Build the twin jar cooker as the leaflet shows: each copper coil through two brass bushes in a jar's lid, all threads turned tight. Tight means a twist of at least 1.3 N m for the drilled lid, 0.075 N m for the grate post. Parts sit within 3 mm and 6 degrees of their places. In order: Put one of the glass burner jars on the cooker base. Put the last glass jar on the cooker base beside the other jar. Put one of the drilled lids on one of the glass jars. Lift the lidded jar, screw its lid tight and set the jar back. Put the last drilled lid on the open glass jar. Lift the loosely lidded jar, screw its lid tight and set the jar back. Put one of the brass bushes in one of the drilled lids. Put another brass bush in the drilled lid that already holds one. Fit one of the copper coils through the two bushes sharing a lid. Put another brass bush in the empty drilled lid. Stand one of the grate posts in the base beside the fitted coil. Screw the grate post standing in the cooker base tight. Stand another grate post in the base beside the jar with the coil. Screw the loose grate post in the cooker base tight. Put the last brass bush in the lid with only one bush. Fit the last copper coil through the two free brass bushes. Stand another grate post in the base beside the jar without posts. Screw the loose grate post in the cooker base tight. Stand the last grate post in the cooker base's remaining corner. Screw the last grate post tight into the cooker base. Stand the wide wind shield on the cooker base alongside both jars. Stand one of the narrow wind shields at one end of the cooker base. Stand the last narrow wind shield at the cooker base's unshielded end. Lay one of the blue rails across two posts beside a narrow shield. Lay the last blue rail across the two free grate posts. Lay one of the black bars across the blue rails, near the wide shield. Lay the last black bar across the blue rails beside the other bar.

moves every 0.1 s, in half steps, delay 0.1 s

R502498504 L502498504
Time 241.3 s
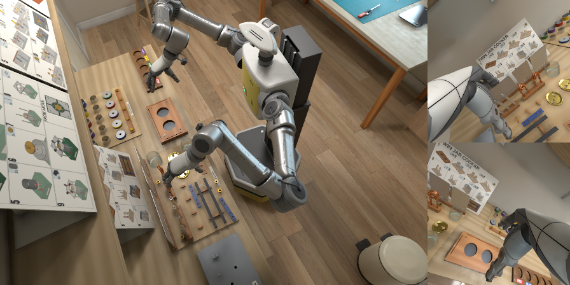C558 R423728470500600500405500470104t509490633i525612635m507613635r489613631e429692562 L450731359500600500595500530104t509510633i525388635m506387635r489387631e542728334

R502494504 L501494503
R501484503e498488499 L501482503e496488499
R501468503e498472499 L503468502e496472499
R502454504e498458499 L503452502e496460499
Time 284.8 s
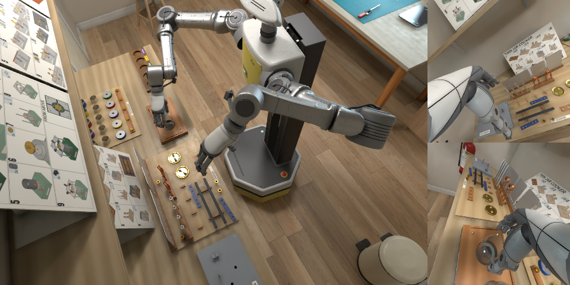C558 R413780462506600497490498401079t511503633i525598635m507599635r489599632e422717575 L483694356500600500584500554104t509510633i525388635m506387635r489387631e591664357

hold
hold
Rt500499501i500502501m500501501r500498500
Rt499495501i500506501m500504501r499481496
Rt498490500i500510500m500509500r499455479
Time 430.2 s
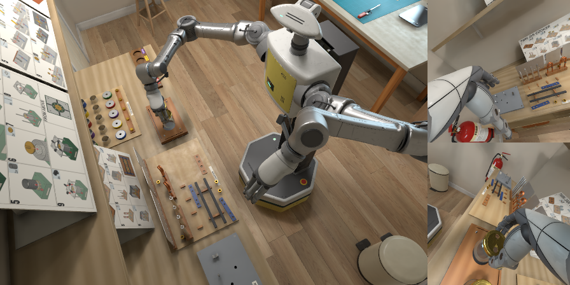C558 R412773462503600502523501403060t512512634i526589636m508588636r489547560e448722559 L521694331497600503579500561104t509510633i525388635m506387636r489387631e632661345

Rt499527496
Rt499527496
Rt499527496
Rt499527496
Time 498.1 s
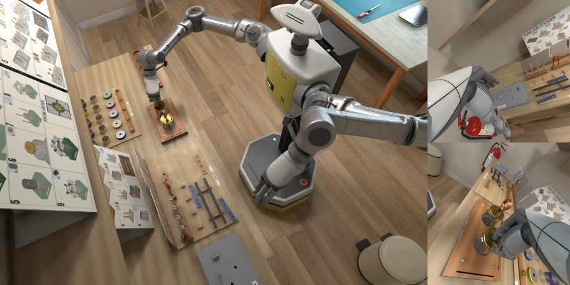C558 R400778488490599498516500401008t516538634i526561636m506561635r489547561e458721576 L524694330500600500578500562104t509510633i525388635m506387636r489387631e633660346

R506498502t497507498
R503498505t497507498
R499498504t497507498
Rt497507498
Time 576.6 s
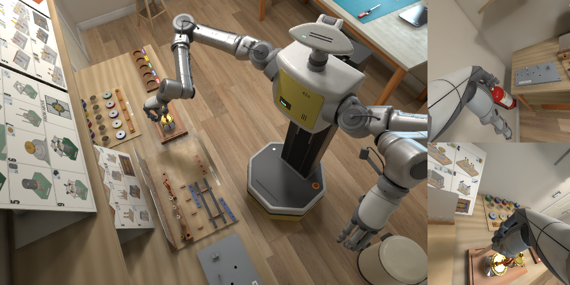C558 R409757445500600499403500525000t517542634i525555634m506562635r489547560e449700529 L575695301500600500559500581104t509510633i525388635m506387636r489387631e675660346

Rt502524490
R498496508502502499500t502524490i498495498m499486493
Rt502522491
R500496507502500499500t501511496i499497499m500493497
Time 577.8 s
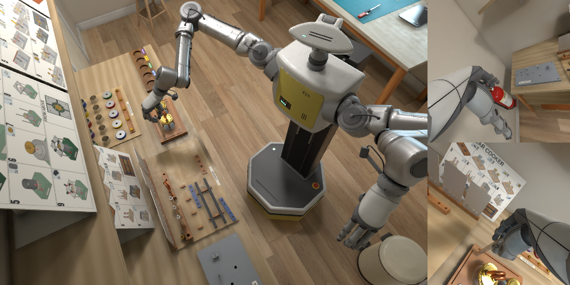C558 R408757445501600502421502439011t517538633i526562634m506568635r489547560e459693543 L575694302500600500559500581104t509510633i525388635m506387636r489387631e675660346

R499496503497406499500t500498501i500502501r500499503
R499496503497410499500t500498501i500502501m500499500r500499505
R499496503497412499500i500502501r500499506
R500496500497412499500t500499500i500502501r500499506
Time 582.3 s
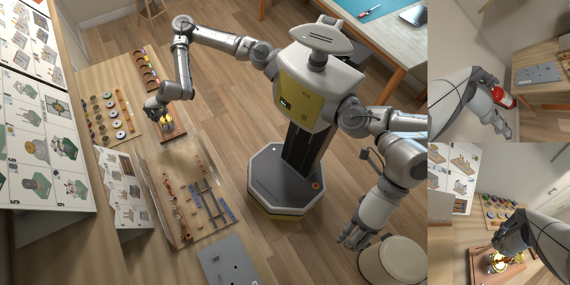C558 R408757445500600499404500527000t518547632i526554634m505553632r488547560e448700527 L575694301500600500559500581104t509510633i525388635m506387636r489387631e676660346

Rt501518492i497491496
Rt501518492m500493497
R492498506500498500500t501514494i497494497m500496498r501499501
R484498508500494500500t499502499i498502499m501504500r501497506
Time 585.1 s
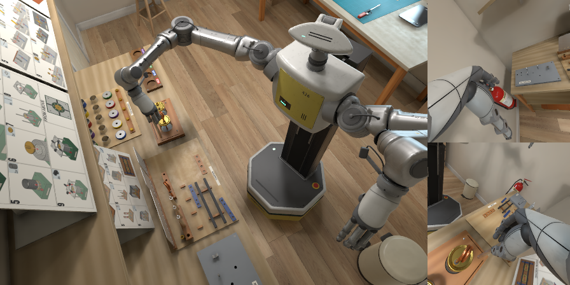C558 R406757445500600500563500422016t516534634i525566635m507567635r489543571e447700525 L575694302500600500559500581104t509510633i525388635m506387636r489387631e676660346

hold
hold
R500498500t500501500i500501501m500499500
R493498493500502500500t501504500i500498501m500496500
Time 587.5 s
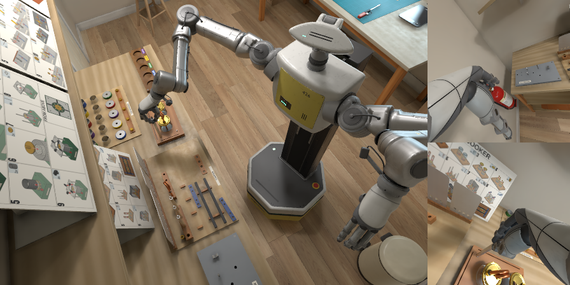C558 R404757443501600499402501482000t517542634i525554633m506562635r489547560e454695536 L575694301500600500559500581104t509510633i525388635m506387636r489387631e675660346

R497498507503580501500t502523490
R498498508504536499500t502524490i500499500m499485493
Rt502523490m499484492
Rt502523490m499483492
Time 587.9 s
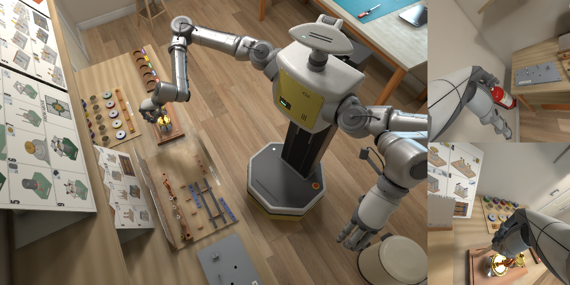C558 R404757442500600499404500527000t517542634i524552633m506563635r489547560e447700525 L575695301500600500559500581104t509510633i525388635m506387636r489387631e675660346

Rt501520492m500486493
R497498509t500509498m500494498
Rt500499500i500500499m501501500
Ri500501500m500501500
Rt500500499i500502500m500501499
Rm500501500
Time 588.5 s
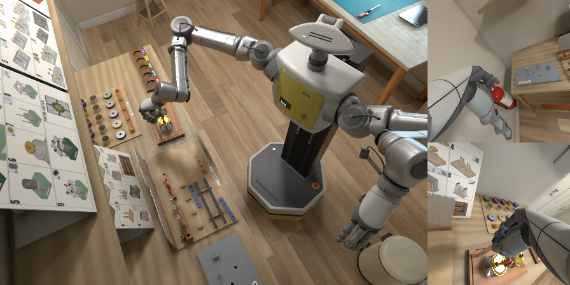C558 R404757442500600499404500527003t517540634i524552632m506564635r489547560e447700524 L575694301500600500559500581104t509510633i525388635m506387636r489387631e676660346

Rt500499500i500504501m500503500
Rt499494500i501512502m500506500r500499502
Rt499491500i502518503m501507500r500498506
Rt499493500i501518502m501503500r500497507
Rt500497500i500508501m501500500r500498507
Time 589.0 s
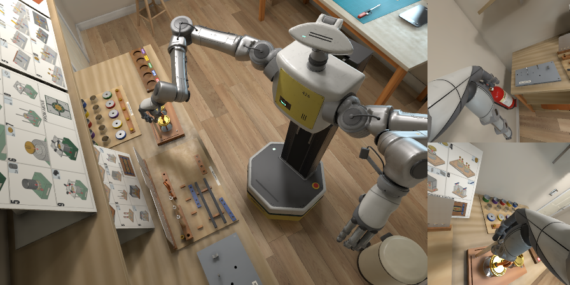C558 R403757444500600500404500527020t516533634i526567635m506571635r489545564e447699525 L575694302500600500559500581104t509510633i525388635m506387636r489387631e676660346

Ri500500501r500499505
hold
hold
Rr500500501
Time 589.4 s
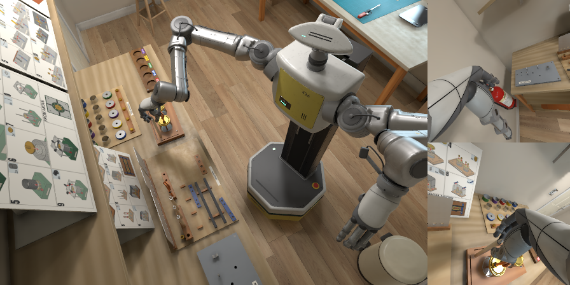C558 R403757444500600500404500527023t515531634i526570636m507570635r489543571e447700525 L575694301500600500559500581104t509510633i525388635m506387636r489387631e676660346

R501492502
R501482502
R501468502
R503456501e502478499
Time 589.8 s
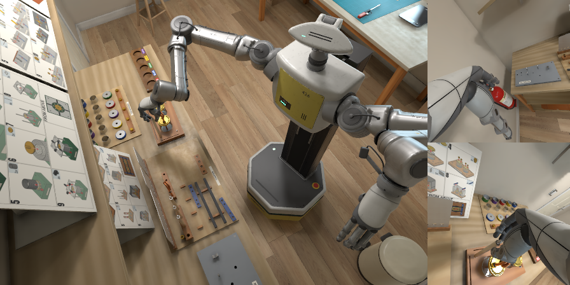C558 R403755444500600500404500527023t515531634i526570636m507570635r489543571e447699525 L575694302500600500559500581104t509510633i525388635m506387636r489387631e676660346

R503456501
R501462502
R502478503
R501490502
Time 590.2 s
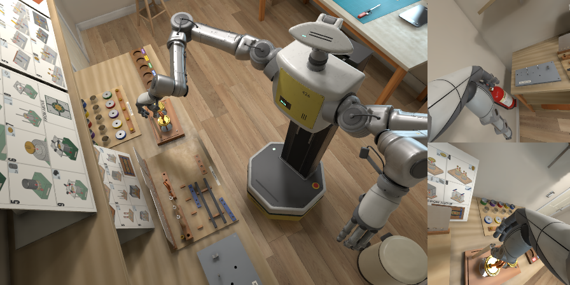C558 R403747444500600500404500527023t515531634i526570636m507570635r489543571e447695525 L575694302500600500559500581104t509510633i525388635m506387636r489387631e676660346

hold
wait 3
R502498503
R502496503
hold
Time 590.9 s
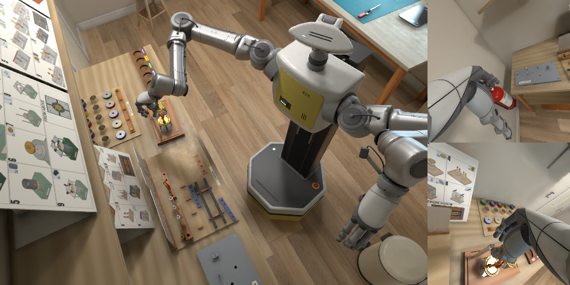C558 R403747444500600500404500527023t515531634i526570636m507570635r489543571e447695525 L575694302500600500559500581104t509510633i525388635m506387636r489387631e676660346

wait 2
Rt500500501i500501500
Rt499493502i499509502m499493495
Rt496479503i497524503m499481479
Rt495469500i496534500m499480462
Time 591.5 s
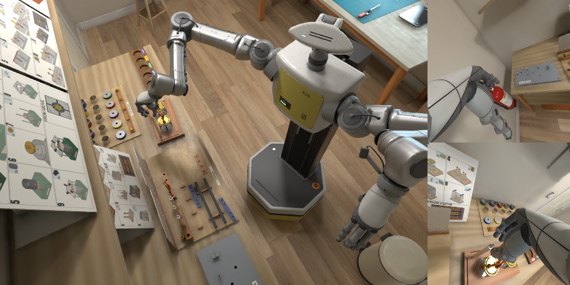C558 R403747444500600500404500527025t515529635i526573637m506568634r489543571e447695525 L575694302500600500559500581104t509510633i525388635m506387636r489387631e676660346

Rt495468497i493530496m499489458
Rt497479496m501496471
Ri495507498m501499486
Rm501499494
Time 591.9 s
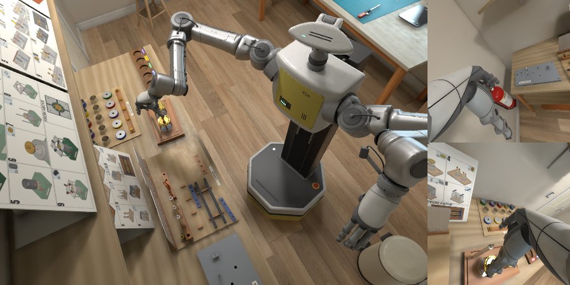C558 R403747444500600500404500527070t509493634i519611635m506548586r489543571e447695525 L575694302500600500559500581104t509510633i525388635m506387636r489387631e676660346

hold
B500501497
B502506485
B504513467
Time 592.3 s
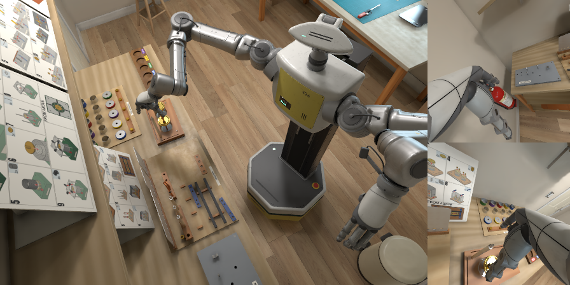C558 R403747445500600500404500528073t509490633i516611635m507547580r489543571e449695526 L574694301500600500559500581104t509510633i525388635m506387636r489387631e674660344

R503498500 B506519450
B507522440
B507523437
B507522442
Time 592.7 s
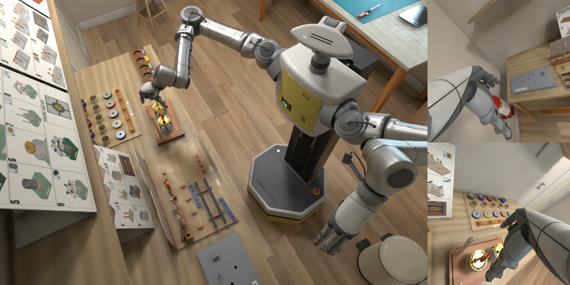C558 R407747464501600500409500541073t509490633i516611635m507547580r489543571e465695539 L555694297500600500570500571104t509510633i525388635m506387636r489387631e659660324

B505517454
B503510473
hold
hold
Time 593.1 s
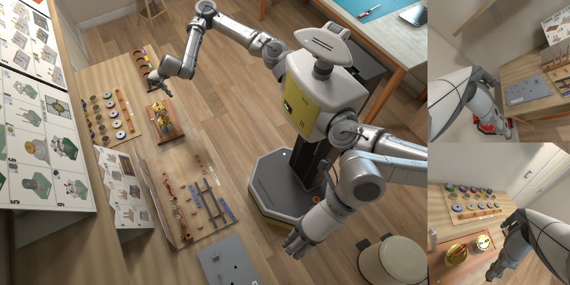C558 R412747478500600500414500551073t509490633i516611635m507547580r489543571e475695545 L541695295500600500578500563104t509510633i525388635m506387636r489387631e649660313

hold
hold
hold
hold
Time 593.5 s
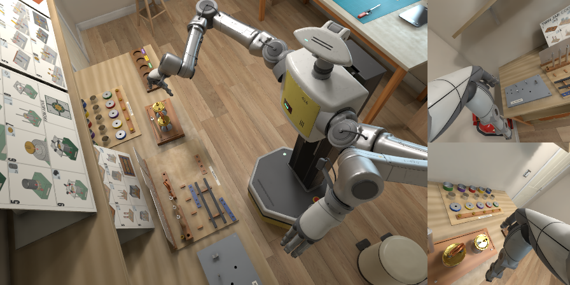C558 R412747478501600500414500551073t509490633i516611635m507547580r489543571e475695545 L541694296500600500578500563104t509510633i525388635m506387636r489387631e649660313

hold
hold
hold
R506494481500494500500t501506501i500496501
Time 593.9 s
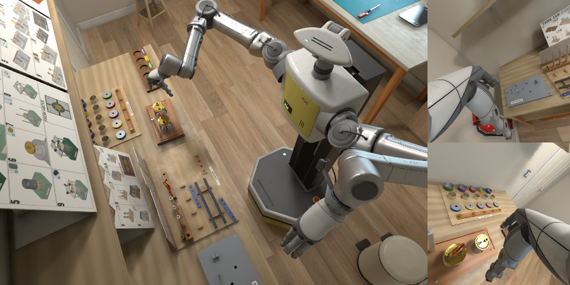C558 R412747478501600500414500551073t509490633i516611635m507547580r489543571e475695545 L541694296500600500578500563104t509510633i525388635m506387636r489387631e649660313

R511488457500488500500t502510501i500493501
R515480428500480500500t502512500i500491500
R519476411500474500500t502511500i500495499
R523474398500472500500t502510500i500496498
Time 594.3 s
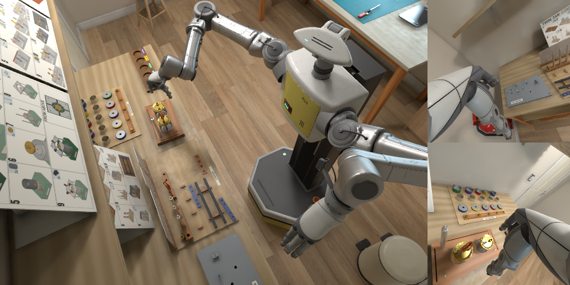C558 R413744468501600500409500542055t511502634i516600637m507547580r489543571e470696539 L541694296500600500578500563104t509510633i525388635m506387636r489387631e649660313

R523476395500470500500t502510500i500495499e462498440
R523480395499470502500t502510500i500492500
R524486393499468502500t502510500i500491500
R525490392498468499500t502510500i500490500
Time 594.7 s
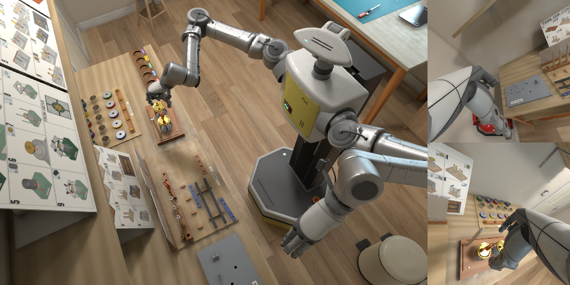C558 R417740449500600501403500525041t512513634i516594635m507547580r489543571e464695529 L541694296500600500578500563104t509510633i525388635m506387636r489387631e649660313

R522494392498470499500t501509500i500490500
R522496392497470500500t501507500i500489500
R522498392499470502500t501506500i500489500e474508427
R524498393499468502500t499496500i500499500e478506425
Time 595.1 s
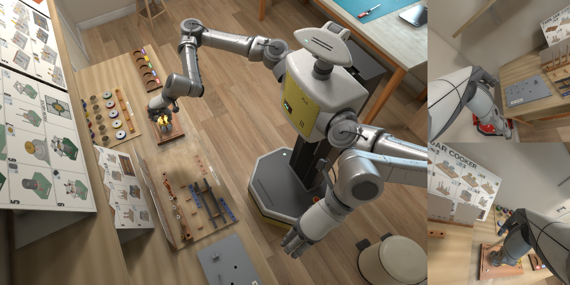C558 R422739426501600501400501503023t514524634i516580635m507547580r489543571e457698514 L541694296500600500578500563104t509510633i525388635m506387636r489387631e649660313

R524498393497468500500t500504499i501492498m500500499r500500499e482504423
R523500395497470500500t500499500i500498500m500500501r500501500e485508423
R523498395499470502500t500503500i499497500m500500501r500500501e489506416
R524498393499468502500t500502501i499499501r500500501e492506418
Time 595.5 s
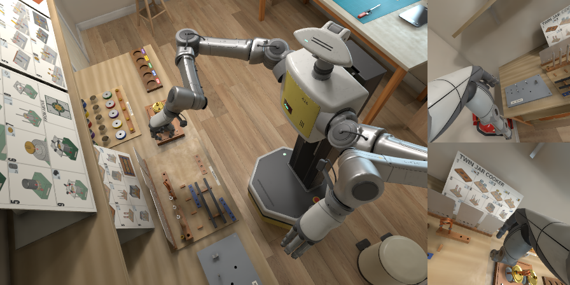C558 R427739401500600501402500479018t515526634i517573635m507547580r489544571e453698494 L541694296500600500578500563104t509510633i525388635m506387636r489387631e649660314

R523498395497468500500t501503500e496508417
R521498394497470500500t500506499i501493499m500500499r500500499e499506419
R521500396497470500500t501516496i502483495m500500497r500500497
R523502395497468500500t500500501i500501500m500501500r500500499
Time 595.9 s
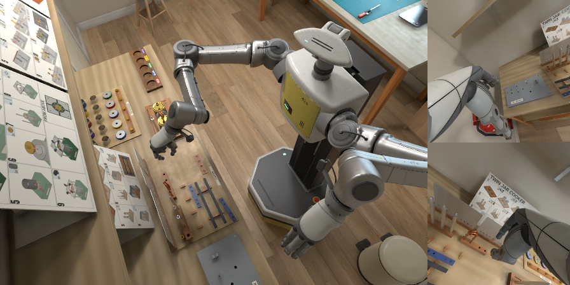C558 R430739381500600501408501460013t515530634i516571635m507547580r489544572e452699481 L541694296500600500578500563104t509510633i525388635m506387636r489387631e649660314

R523506395497468500500m500500501r500500501
R520510395497470500500
R521516396497470500500e518510418
R520524398496470502500t500499500
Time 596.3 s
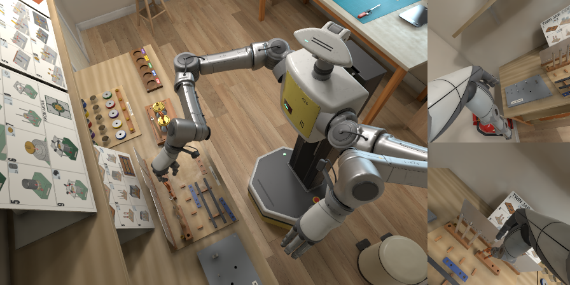C558 R435740358501600501419501441012t515531634i517571635m507547580r489544571e454701463 L541694296500600500578500563104t509510633i525388635m506387636r489387631e649660314

R520528401496472502500
R518532407496474502500
R517530417497476500500
R513524437499480502500
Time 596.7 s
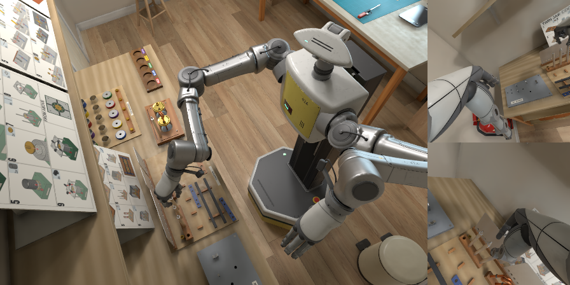C558 R440747335501600501435501424013t515530634i517571635m507547580r489544571e461705442 L541694296500600500578500563104t509510633i525388635m506387636r489387631e649660314

R507516458497486503500
R503508481
hold
hold
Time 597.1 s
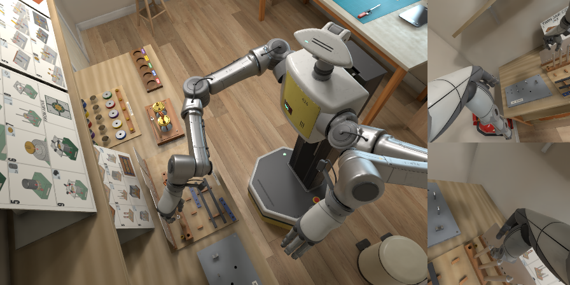C558 R441750326500600501442501419013t515530634i517571635m507547580r489544571e464706437 L541694296500600500578500563104t509510633i525388635m506387636r489387631e649660314

hold
hold
hold
R500498506
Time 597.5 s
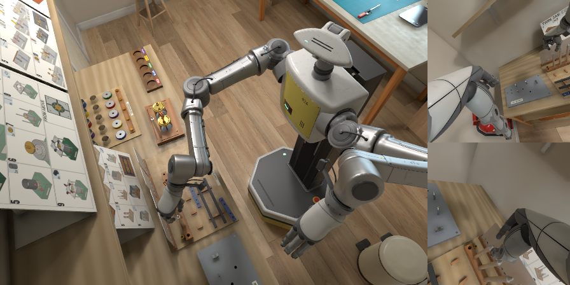C558 R441750327500600500441500419013t515530634i517571635m507547580r489544571e464706437 L541694296500600500578500563104t509510633i525388635m506387636r489387631e649660314

hold
R500496506
hold
hold
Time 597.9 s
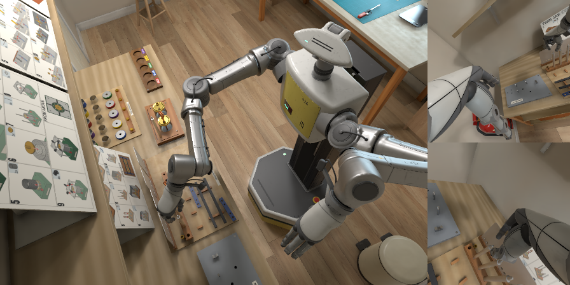C558 R441750327500600500441500419013t515530634i517571635m507547580r489544571e464707437 L541694296500600500578500563104t509510633i525388635m506387636r489387631e649660314

hold
R500514503
R499528504e501510496
R500538506
R502534504
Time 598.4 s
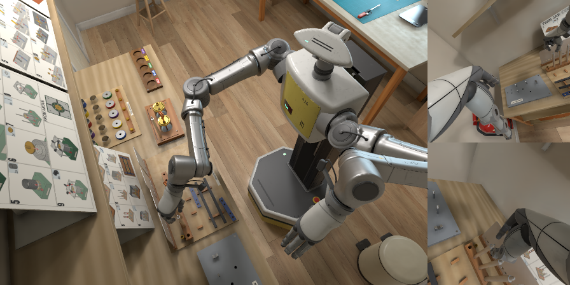C558 R440754327500600500441500419013t515530634i517571635m507547580r489544571e464708438 L541694296500600500578500563104t509510633i525388635m506387636r489387631e649660314

R503534503
R502530501
R502518504
R502506504
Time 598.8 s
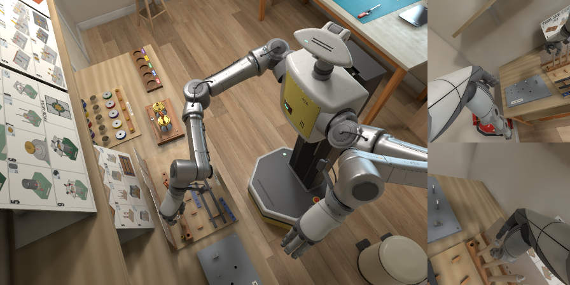C558 R441761327500600500441500419013t515530634i517571635m507547580r489544571e464712438 L541694296500600500578500563104t509510633i525388635m506387636r489387631e649660314

hold
hold
Rt501503500i500499500
Rt501506500i500496500
Ri500496500
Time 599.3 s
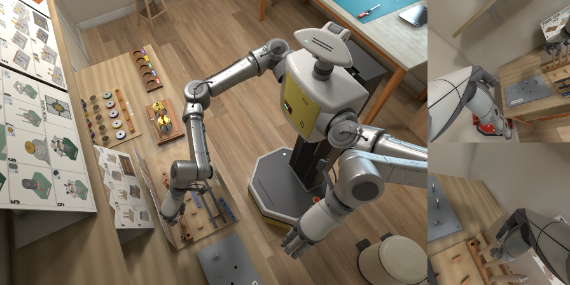C558 R441761327500600500441500419011t515531634i517570635m507547580r489544571e464712438 L541694296500600500578500563104t509510633i525388635m506387636r489387631e649660314

Rt501505500i500495500
Rt501505500i500495500
Ri501495500
Rt501505500i501495500
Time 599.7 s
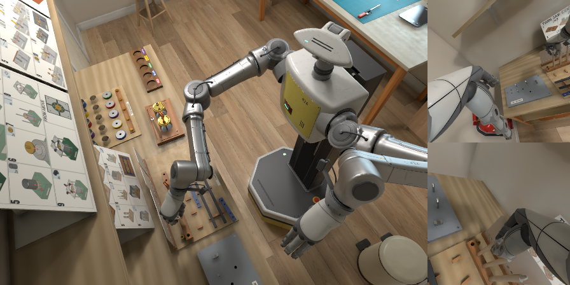C558 R441761327500600500441500419002t516538635i517565636m507547580r489544571e464712438 L541694296500600500578500563104t509510633i525388635m506387636r489387631e649660314

Rt500505498i500495498r500500499
Rt501510496i501490496m500500497r500500497
Rt501514494i502486494
Rt501514495i502487495m500500496r500500497
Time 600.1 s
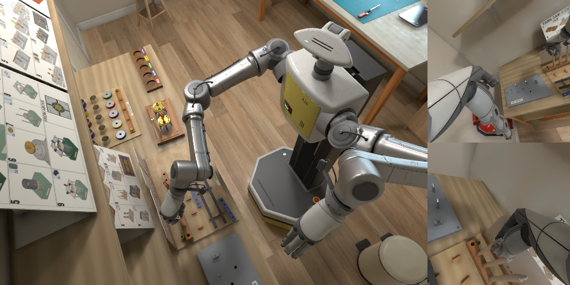C558 R440761327500600500441500419000t517539634i517563635m507547578r489544569e464712438 L541694296500600500578500563104t509510633i525388635m506387636r489387631e649660314

Rt501514496m500500497r500500497
Rt501514496m500500497r500500497
Rt501514496m500500497r500500497
Rt501514495m500500497r500501497
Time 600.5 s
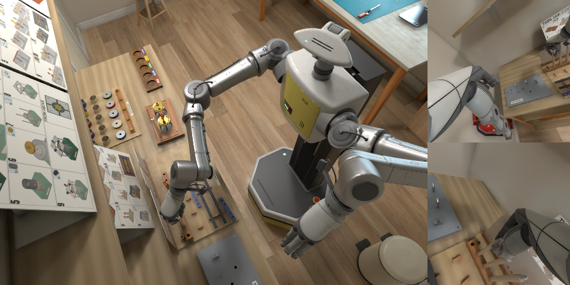C558 R441761327500600500441500419000t517539634i517563635m507547574r489544566e464712438 L541694296500600500578500563104t509510633i525388635m506387636r489387631e649660314

R502494501t501514495m500500497r500501497
R503480503t501514495m500500497r500501497
R503464503t501513496m500500497
R502452504t501513496m500500497r500501498
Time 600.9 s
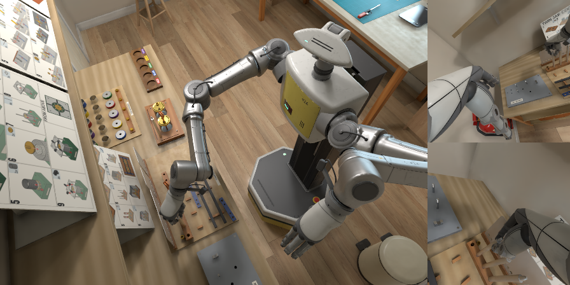C558 R441759327500600500441500419000t517540634i517563635m507547571r489545562e464711438 L541694296500600500578500563104t509510633i525388635m506387636r489387631e649660314

R504448511501498498500t501513496m500501498
R514446536501494498500t501513495r500501499
R524444561500490500500t501513495
R533442581500486500500t501513496e466468582
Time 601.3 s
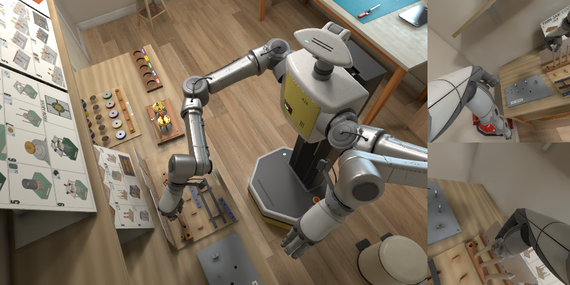C558 R442749331500600500444500417000t517539634i517563635m507548568r489546560e460705444 L541695295500600500578500563104t509510633i525388635m506387636r489387631e649660314

R537442591501484498500t501513496
R541440596501484498500t501513496
R541442596501482498500t501514496
R538448597501482498500t501514496
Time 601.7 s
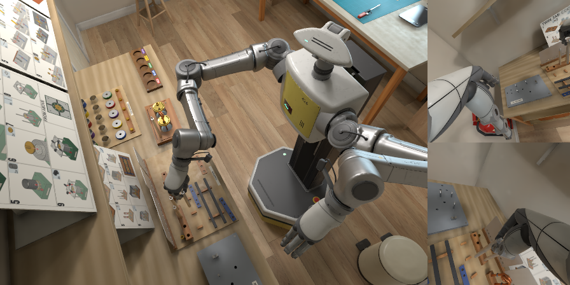C558 R449739347499600499452499413000t517539634i517563635m507548568r489546560e455700458 L541694296500600500578500563104t509510633i525388635m506387636r489387631e649660314

R538452599503480497500t501513496
R536458605503480497500t501513495
R533464608503478497500t501513495e497478601
R530474611503478497500t501513495e503482603
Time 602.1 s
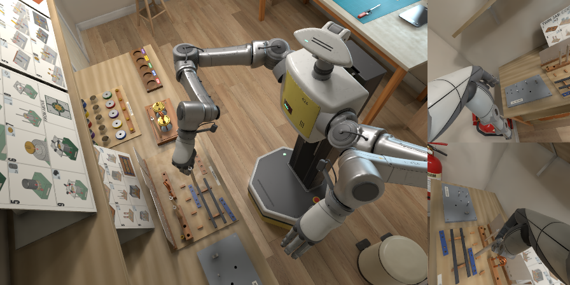C558 R457729369499600499465499406000t517539634i517563635m507548568r489546560e453695483 L541694296500600500578500563104t509510633i525388635m506387636r489387631e649660314

R529480613501476498500t501513496e509488606
R526486613501474498500t501513496e515494608
R523492613503474497500t501513496e520496611
R522496615503474497500t501514496e527498609
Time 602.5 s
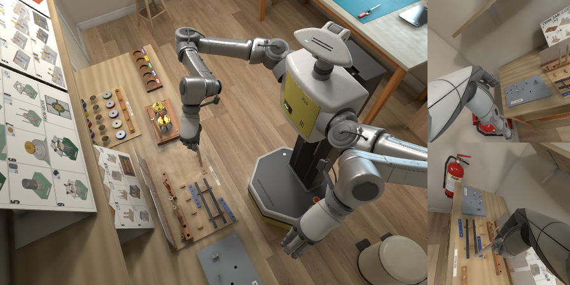C558 R463725391499600499482499402000t517539634i517563635m507548568r489546560e455693506 L541694296500600500578500563104t509510633i525388635m506387636r489387631e649660314

R518498616503472497500t501514496e536496614
R504500617501468498500t501514496
R490500616501466498500t501513495
R471498610503464497500t501513495
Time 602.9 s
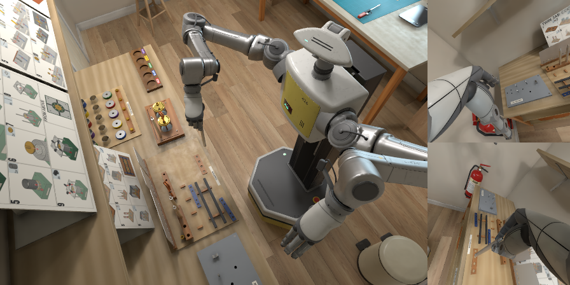C558 R465725412499600500499500400000t517539634i517563635m507548568r489546560e462692523 L541694296500600500578500563104t509510633i525388635m506387636r489387631e649660314

R455500604503462497500t501513495
R440504596500460497500t501513496
R434512588501460498500t501513496
R427528577501462498500t501513496
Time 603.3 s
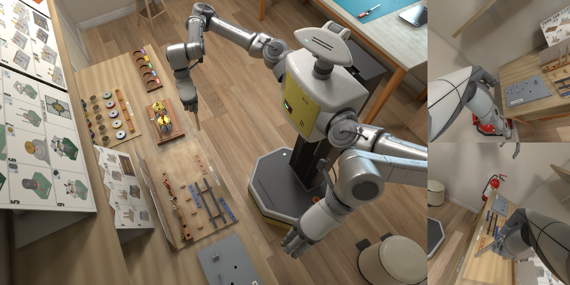C558 R455726435500600499529499404000t517539634i517563635m507548568r489546560e471694540 L541694296500600500578500563104t509510633i525388635m506387636r489387631e649660313

R421544566503466500500t501514496e493530496
R418562551503470500500t501514495e483536483
R420572539503472500500t501514495e475540471
R427574529503474500500t501513495e472544462
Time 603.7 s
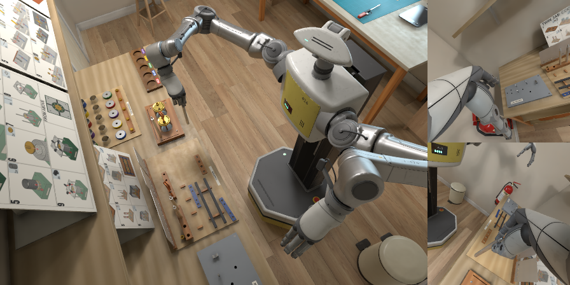C558 R439736447500600499550499413000t517540634i517563635m507548568r489546560e469701538 L541694296500600500578500563104t509510633i525388635m506387636r489387631e649660313

R434568524503478500500t501513496e473540461 Le495500496
R449556519502484501500t501513496
R464538514502488501500t501513496
R485520508t501514495
